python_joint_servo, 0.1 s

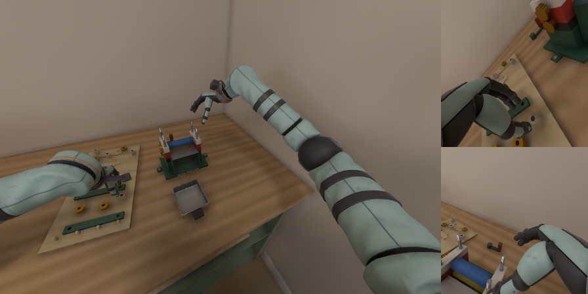R joints 85 40 -36 65 102 -79 54, 680 -76 215, -11 53 -84, 97 24 3, 81, tips 13 -11 103, 20 90 104, 6 89 106. L joints 69 65 -55 121 82 -108 116, 523 209 68, 1 0 -100, -97 -24 0, 32, tips 13 -17 105, 20 -61 105, 5 -62 105. Torso joints 203. Base. Camera 175 -22 475, 75 -22 -63, -24 -97 4
right.servo_j([1.480, 0.693, -0.631, 1.133, 1.780, -1.380, 0.943])
right.gripper.move(0.081)
right.move_thumb(0.013, -0.011, 0.103)
right.move_index(0.020, 0.090, 0.104)
right.move_middle(0.006, 0.089, 0.106)
left.servo_j([1.205, 1.136, -0.952, 2.108, 1.428, -1.877, 2.024])
left.gripper.move(0.032)
left.move_thumb(0.013, -0.017, 0.105)
left.move_index(0.020, -0.061, 0.105)
left.move_middle(0.005, -0.062, 0.105)
torso.move(0.203)
base.move(0.000, 0.000, 0.000)

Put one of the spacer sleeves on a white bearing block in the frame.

left.servo_j([1.193, 1.131, -0.956, 2.105, 1.408, -1.868, 2.022])
left.move_thumb(0.013, -0.017, 0.104)
left.move_index(0.020, -0.061, 0.106)
